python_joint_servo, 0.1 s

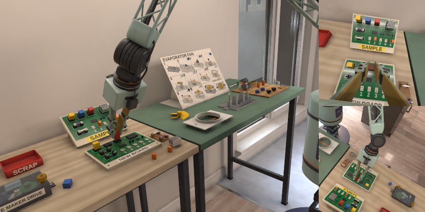R joints 31 45 103 118 -30 113, 695 -581 67, 0 -52 -86, -100 1 0, 20. Torso joints 119. Base. Camera 1129 230 446, -60 -74 -31, -75 65 -8
arm.servo_j([0.548, 0.778, 1.792, 2.065, -0.528, 1.969])
arm.gripper.move(0.020)
torso.move(0.119)
base.move(0.000, 0.000, 0.000)

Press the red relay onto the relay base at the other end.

arm.servo_j([0.549, 0.787, 1.791, 2.060, -0.523, 1.977])
arm.gripper.move(0.000)
